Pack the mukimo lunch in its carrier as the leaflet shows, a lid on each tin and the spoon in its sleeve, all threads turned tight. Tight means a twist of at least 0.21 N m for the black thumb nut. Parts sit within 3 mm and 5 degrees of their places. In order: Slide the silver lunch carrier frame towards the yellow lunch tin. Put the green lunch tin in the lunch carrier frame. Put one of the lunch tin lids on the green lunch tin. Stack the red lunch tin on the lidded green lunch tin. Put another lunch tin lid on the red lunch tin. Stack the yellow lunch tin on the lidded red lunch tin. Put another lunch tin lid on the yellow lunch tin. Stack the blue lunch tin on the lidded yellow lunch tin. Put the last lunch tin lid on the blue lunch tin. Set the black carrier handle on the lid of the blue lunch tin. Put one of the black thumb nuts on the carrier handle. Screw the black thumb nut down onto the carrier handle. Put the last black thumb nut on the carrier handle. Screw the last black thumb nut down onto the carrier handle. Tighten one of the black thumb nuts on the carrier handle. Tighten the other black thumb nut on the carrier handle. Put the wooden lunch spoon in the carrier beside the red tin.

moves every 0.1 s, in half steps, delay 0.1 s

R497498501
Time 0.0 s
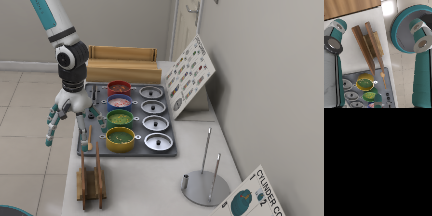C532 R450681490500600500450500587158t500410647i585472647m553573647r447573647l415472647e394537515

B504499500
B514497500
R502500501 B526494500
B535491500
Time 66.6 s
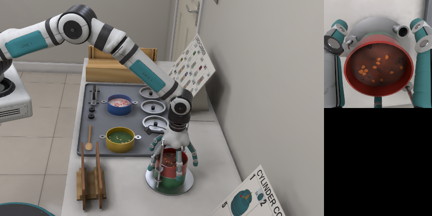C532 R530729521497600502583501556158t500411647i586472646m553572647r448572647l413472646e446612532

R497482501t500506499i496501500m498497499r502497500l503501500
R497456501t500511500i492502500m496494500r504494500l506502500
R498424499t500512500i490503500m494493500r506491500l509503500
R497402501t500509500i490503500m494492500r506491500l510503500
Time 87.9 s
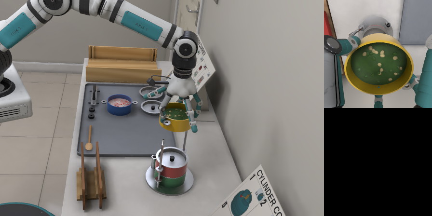C532 R530681523500600500576500565110t500440647i618462624m537553648r464552648l383462625e432593535

R501512491500512500500
hold
R497496501
hold
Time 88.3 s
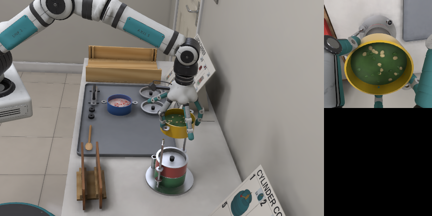C532 R531685521500600500582500557110t500440647i618462624m537553648r464552648l383462625e433595534

hold
hold
R496494502500502500500
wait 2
R496496500
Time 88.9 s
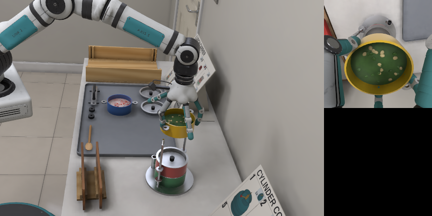C532 R531685521499600500583500556110t500440647i618462624m537553648r464552648l383462625e433595534

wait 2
R496520500
R495544497503500499500
R495550497
R497536498
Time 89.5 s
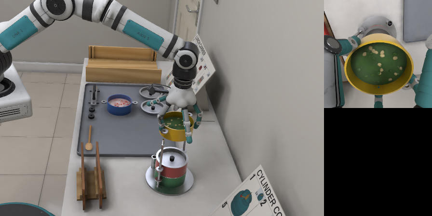C532 R530690521499600501583500556110t500440647i618462624m537553648r464552648l383462625e434596533

R496526502
R497518501
R497506501
hold
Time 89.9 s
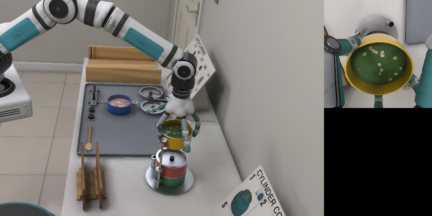C532 R530697521500600502583499556110t500440647i618462624m537553648r464552648l383462625e436598533

hold
hold
R497516501
R497536501
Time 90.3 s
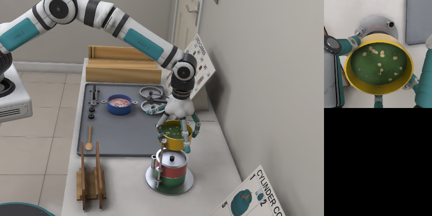C532 R530698521500600502583499556110t500440647i618462624m537553648r464552648l383462625e436598533

R497554501
R497558501
R497554501
R497542501
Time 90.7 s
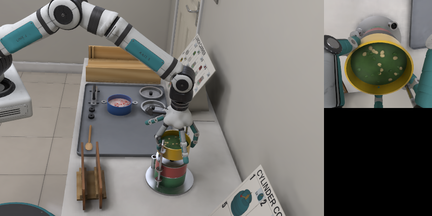C532 R530710521499600502583500556110t500440647i618462624m537553648r464552648l383462625e439602533

R497528501
R497518501
hold
R497498501
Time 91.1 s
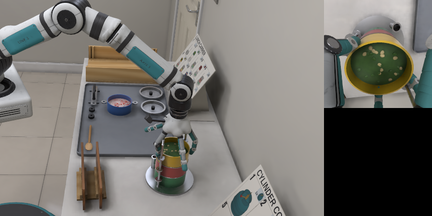C532 R530717521499600502583499556110t500440647i618462624m537553648r464552648l383462625e441605532

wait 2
R497498501t500502500i499500501m493489500r507488500l501500500
Rt500495502i491503508m499497502r501496502l508502507
Rt500483503i483506515m507508502r493508502l518506515
Rt500478501i476508518m512515500r486519499l524508517
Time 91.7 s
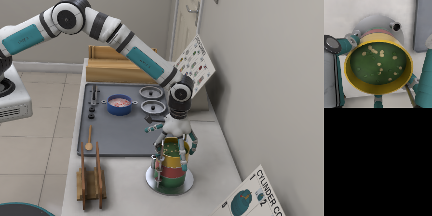C532 R530717521500600502583499556111t500436647i616462626m537552649r463551649l387463629e441605532

Rt500479498i476508515m514519497l518506511
R498498499r490513496l509503504
Rm505507497l501500499
Rt500498499l497499497
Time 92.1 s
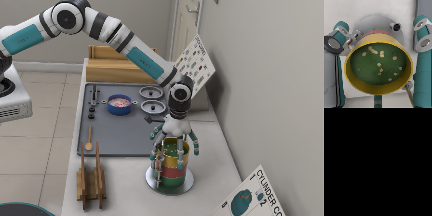C532 R530717521500600502583499556157t500412647i589471645m551570648r450569648l414472648e441605532

Rt500498500r499502500l496499497
R497484501t500508500i496501501m498498500r502497501l502501498
R497458501t500512500i493502500m496495500r505493500l505502498
R497428501i490503500m495493500r507491500l508503497
